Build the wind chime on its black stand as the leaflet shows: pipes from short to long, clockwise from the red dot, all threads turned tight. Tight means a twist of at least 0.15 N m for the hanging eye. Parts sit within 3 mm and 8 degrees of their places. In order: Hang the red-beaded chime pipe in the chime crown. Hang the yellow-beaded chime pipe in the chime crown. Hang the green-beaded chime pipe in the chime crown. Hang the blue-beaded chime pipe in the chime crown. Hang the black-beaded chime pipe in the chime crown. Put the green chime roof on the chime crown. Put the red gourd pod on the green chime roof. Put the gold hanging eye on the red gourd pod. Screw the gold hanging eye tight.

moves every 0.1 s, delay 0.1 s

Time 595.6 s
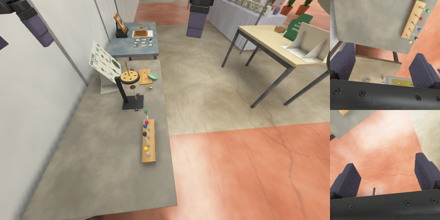C552 R524527347495600501526501597094e563507279 L419528322502600503599498516094e397505245

hold
R500498500 L500498500
R500494500e500494500 L500494500e500494500
R500488500e501487500 L500488500e500487500
R500482500e501480500 L500482500e499481500
R500477500e499479500 L500477500e500479500
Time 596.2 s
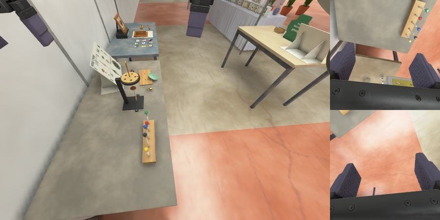C552 R524527347495600501526501597094e563508279 L419527322502600503599498516094e397506245

R500472500e496479500 L500472500e502477501
R500474500e497479501 L500474500e502477501
R500477500e499479500 L500477500e501478500
R500480500e500479500 L500480500e500479500
R500480500e500479500 L500480500e500479500
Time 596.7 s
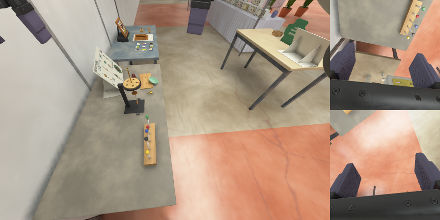C552 R524526347495600501526501597094e562509279 L419526322502600503599498516094e398505245

R500479500e500479500 L500479500e500479500
R500480500e500479500 L500480500e500479500
R500479500e500479500 L500479500e500479500
R500479500e499479500 L500479500e500479500
R500479500e500479500 L500479500e500479500
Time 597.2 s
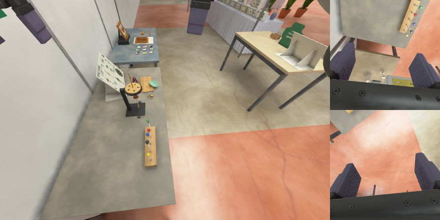C552 R524526347495600501526501597094e562509279 L419526322502600503599498516094e398505245

R500480500e501479500 L500480500e499479500
R500479500e501479500 L500479500e499479500
R500479500e500478500 L500479500e500479500
R500479500e500479500 L500479500e500479500
R500480500e500479500 L500480500e500479500
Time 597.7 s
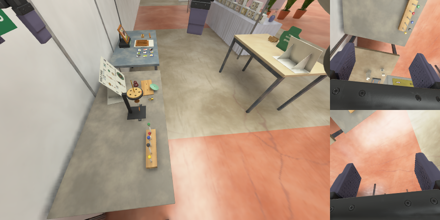C552 R524526347495600501526501597094e562509279 L419526322502600503599498516094e398506245

R500481500e501479500 L500481500e499479500
R500485500e504478500 L500485500e497480499
R500491500e504486500 L500491500e497487499
hold
hold
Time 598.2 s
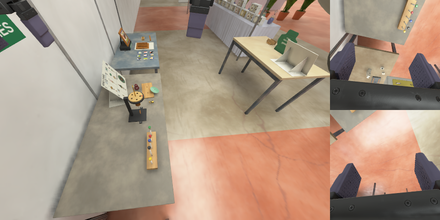C552 R524528347495600501526500597094e563507278 L419528322502600503599498516094e397505245

hold
hold
hold
L500500500 B503500502
B512500507
B526500516
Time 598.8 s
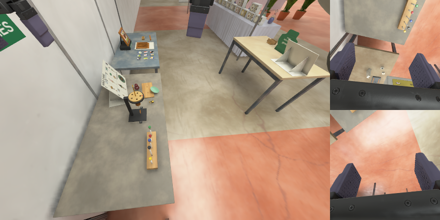C552 R524528347495600501526501597094e563507278 L419528322502600503599498516094e397505245

B541500525
B553499532
B560497536
B563495538
B562494538
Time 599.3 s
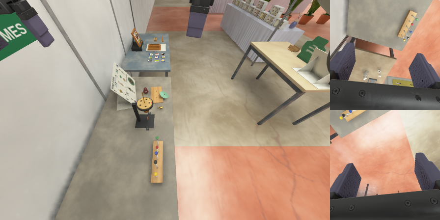C552 R524527347495600501526501597094e564507274 L419528322502600503599498516094e397505243

B556494535
B546494529
B534494522
B520496513
hold
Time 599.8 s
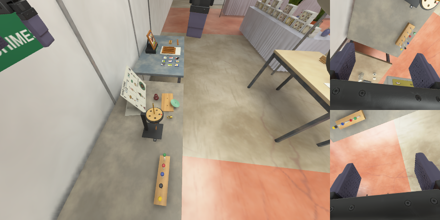C552 R524527347495600501526501597094e563508277 L419527322502600503599498516094e397505244

hold
hold
hold
hold
hold
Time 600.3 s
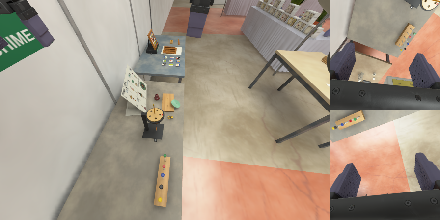C552 R524527347495600501526501597094e563507278 L419527322502600503599498516094e397505245

L514517494502507498460
L528534488505513496460e476513491
L535543484506516495460e472519493
L534543485506516495500e476519496
L533543486505516495500
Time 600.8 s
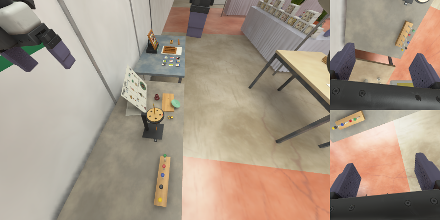C552 R524527347495600501526501597094e563507279 L430541317507599509600493499093e390509242

L531543486505516495460
L530544487506516495460
L529544488506517494466
L529546487506518494500
L529547487506518495500e493517508
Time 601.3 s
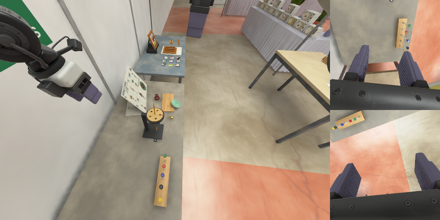C552 R524527347495600501526501597094e563507279 L445563310519597515594486469047e382518243

L529548487506517495500e496516510
L529548487506517495500e497518513
L529548487506517494500e498520515
L529547487506517494500
L529547487506516495500
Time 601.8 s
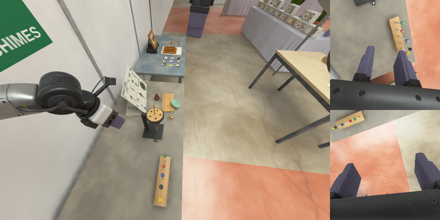C552 R524527347495600501526501597094e563507279 L460588304533593517579483441036e379527249

L528548487506517495500
L528548487506517495500
L528547487506517495500e511522524
L529547486506517495500e516522526
L528547486506517495500e517525526
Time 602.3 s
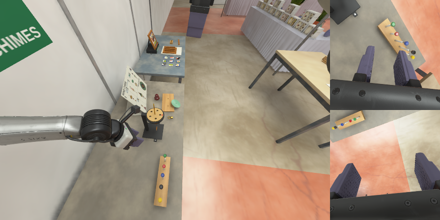C552 R524527347495600501526501597094e563507279 L475612297545588515556485418036e383539260

L528547486506516495500
L528548487506516495500
L528547487506516495500
L528547486506517495500e521540522
L528547486506517495500
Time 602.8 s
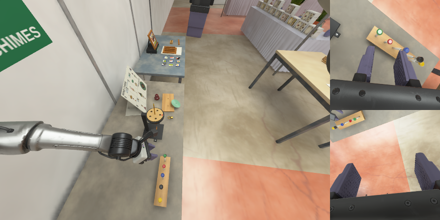C552 R524527347495600501526501597094e563507279 L489636290556582509528491405036e392555273

L528547486506517495500
L527547486506516495500
L526544487505515496500e526538512
L516529491503510497500e519521508
L506511497502504499500
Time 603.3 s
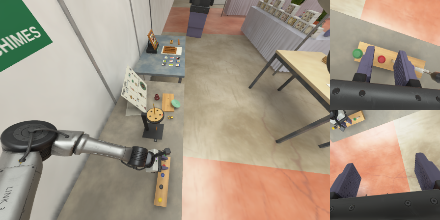C552 R524527347495600501526501597094e563507279 L503660283564577499500499400036e404577282

hold
hold
hold
L500516501
L499532502
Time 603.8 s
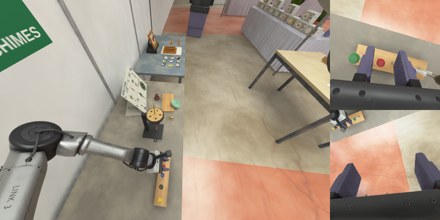C552 R524527347495600501526501597094e563507279 L504661282564577499498500400036e406579282

L500534500
L500522500
L499511501
hold
hold
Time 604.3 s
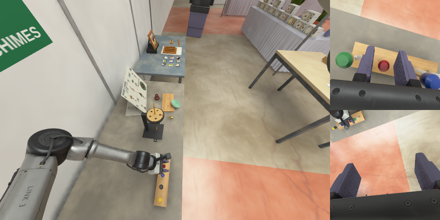C552 R524527347495600501526501597094e563507279 L503673283564577499498500400036e408589281

L500500500500500500473
hold
hold
hold
hold
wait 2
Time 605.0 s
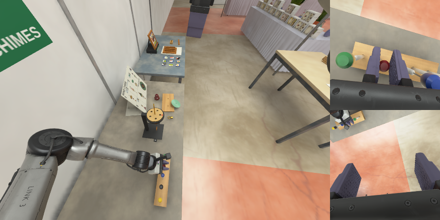C552 R524527347495600501526501597094e563507279 L503673283564577499498500400018e408589281

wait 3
L500486500e500486503
L500472500
L500461500
L499458501499499500500
L496456505499494500500e485471496
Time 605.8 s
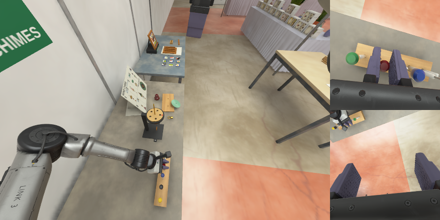C552 R524527347495600501526501597094e563507279 L503664283564577499498500400018e407582282

L492456511500489500500e477480490
L488458514500484500500e473487486
L487459516500481500500e474491485
L486461518500480500500e476494485
L486463520500480500500e481493488
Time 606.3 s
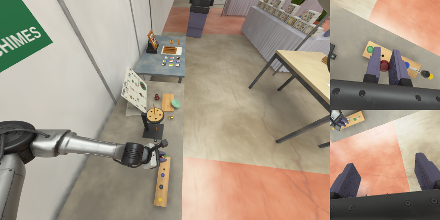C552 R524528347495600501526501597094e563507279 L499642288563577512519500402018e396572277

L488465522500480500500e486488491
L490467525501480500500e494488495
L492471528501480500500e498489498
L493475531500480500500e503491501
L495479534500480500500e506493504
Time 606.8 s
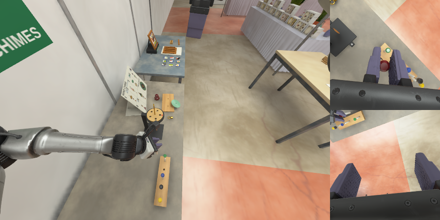C552 R524528347495600501526501597094e563507279 L493624300555577534552500415018e390566273

L497481536500480500500e511493507
L499485538500480500500e513494509
L501487540501480500500e517494511
L502489542501480500500
L502490543500480500500
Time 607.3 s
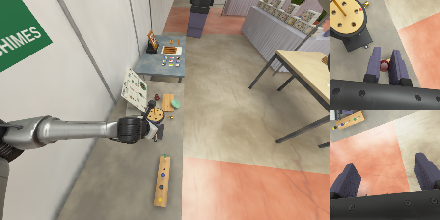C552 R524527347495600501526501597094e563507279 L492615319539577550579500439018e396563277

L502491544500480500500
L502491544500479500500e529495514
L503491543501479500500
L503491543501480501500
L502492542500480501500
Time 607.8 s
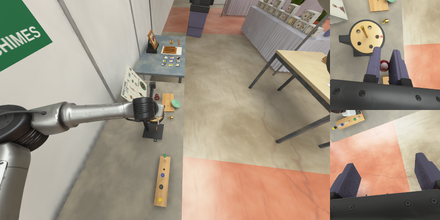C552 R524527347495600501526501597094e563507279 L493610341519577561596499471018e409561284

L501494538500481500500
L501504528501487500500
L501513517501493500500
L500513507
L500505502
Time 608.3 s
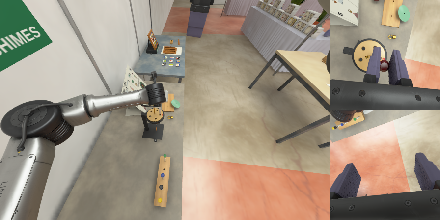C552 R524527347495600501526501597094e563507279 L494610358502577564600500497018e422563288

hold
hold
hold
L499503500
L499507499
L499511499e500501500
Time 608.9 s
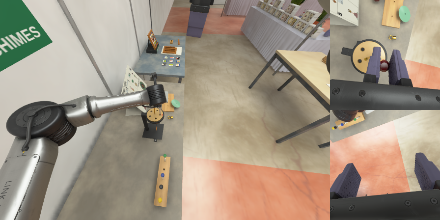C552 R524527347495600501526501597094e563507279 L494612358502576564600500498018e423564288

L500514500e502505501
L500523501e502512501
L500534500e503519502
L500540499
L501540500
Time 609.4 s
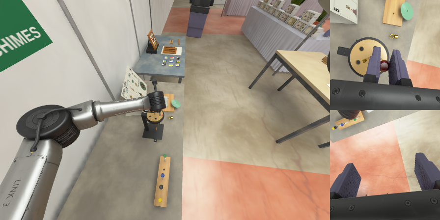C552 R524527347495600501526501597094e563507279 L493622358502577564600500498018e423569289

L501540500
L501538500
L500530500
L500521500
L499511500
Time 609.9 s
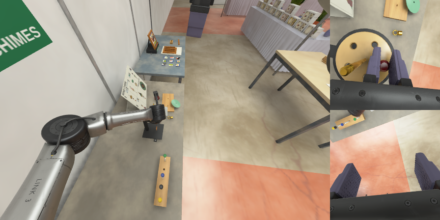C552 R524527347495600501526501597094e563507279 L494641358502576564600500498018e426581289

hold
hold
hold
L500501500500500500510
L500501500500500500508
hold
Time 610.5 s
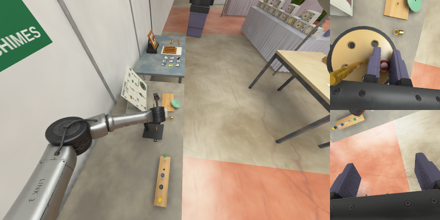C552 R524527347495600501526501597094e563507279 L494644358502576565600500498018e426583289

hold
hold
hold
hold
hold
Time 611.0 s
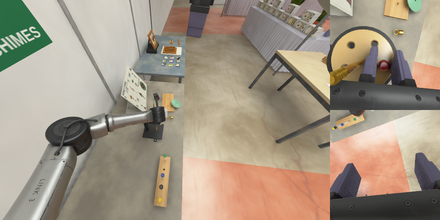C552 R524527347495600501526501597094e563507279 L494644358502576565600500498025e426583289

L500487487e493488500
L500475473500500500511e483480498
L502472464500504500500e480479497
L506482460499508500500e481485496
L511492456500513500500
L514501453500517500500
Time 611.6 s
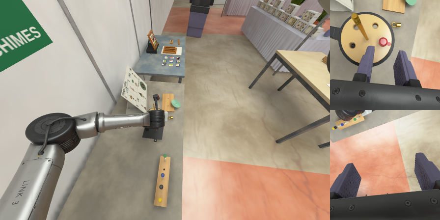C552 R524527347495600501526501597094e563507279 L495635345505577564600500492036e419575288

L516506451500520500500
L516507451499520500500e489501496
L516506450499520500500e492500497
L516505451500520500500e495501498
L516507450500521500500e497505498
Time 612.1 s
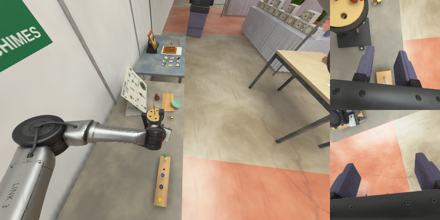C552 R524528347495600501526501597094e563507279 L502637320525577559592500461036e413576285

L516507450500520500500e499503500
L516506451500520500500e501505500
L516507450499520500500e503507501
L516505450499520500500e507504502
L515507450500520500500e510506503
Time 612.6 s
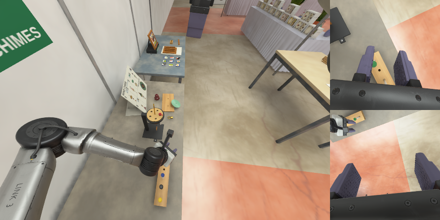C552 R524528347495600501526500597094e563507279 L510640295544576547572500431036e413579285

L515506450500520500500e512505504
L515507450499520500500e514508504
L514506451499520500500e515508504
L511506453500520500500e513515501
L507507457500520500500e505523497
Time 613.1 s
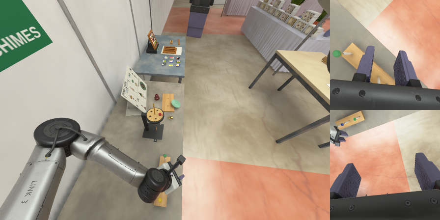C552 R524527347495600501526501597094e563507279 L518643269558577528543500410036e420582287

L503508461500520500500e496528494
L496510465500520500500e488527491
L487513469500520500500e480525487
L475515477499520500500e466516483
L465517485499520500500e456505480
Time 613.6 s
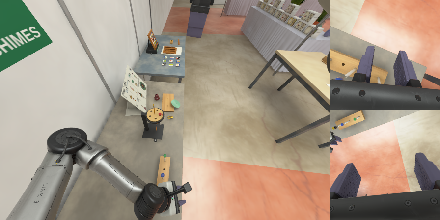C552 R524527347495600501526501597094e563507279 L517648249564577506509501400036e417595283

L457518492500520500500e451495478
L457518496500518500500e456489479
L472512499500512500500e473491487
L489504500e490494496
hold
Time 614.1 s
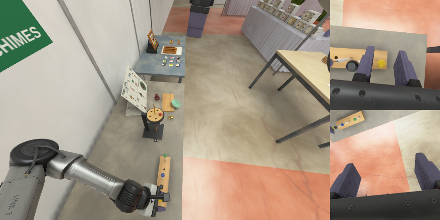C552 R524527347495600501526501597094e563507279 L499656245563577486479500402036e396594274

hold
hold
hold
hold
hold
L500518500e497520491
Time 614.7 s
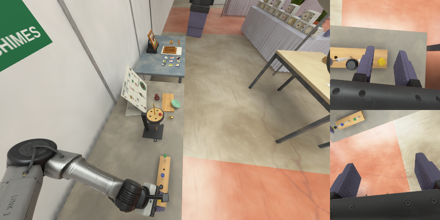C552 R524527347495600501526501597094e563507279 L499656245562577486478500403036e396593274

L500533500e494535483
L500534498e494536481
L500523499e497522488
L499512501e499510494
Le500503498
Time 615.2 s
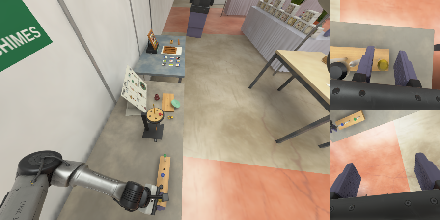C552 R524527347495600501526501597094e563507279 L499669245562577486478500403036e394605268

L500500500
L500500500500500500473
hold
hold
hold
hold
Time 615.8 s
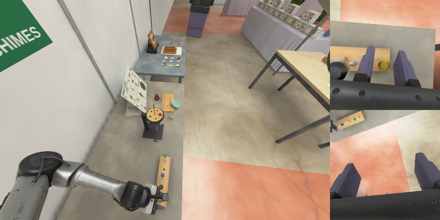C552 R524527347495600501526501597094e563507279 L499669245562577486477500403030e394606267

hold
hold
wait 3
L500487500
L500474500
L500465500
